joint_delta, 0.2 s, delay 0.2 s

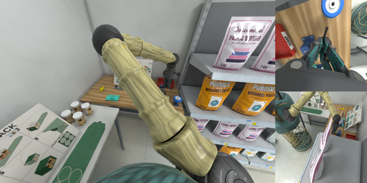R joints 120 -12 -70 110 65 -69 74, 568 -602 145, -1 0 -100, -31 95 0, 6. Torso joints 620. Base. Head -30 38. Camera 125 -44 601, 68 -40 -62, -51 -86 0

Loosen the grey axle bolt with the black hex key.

R492476489540524495590499
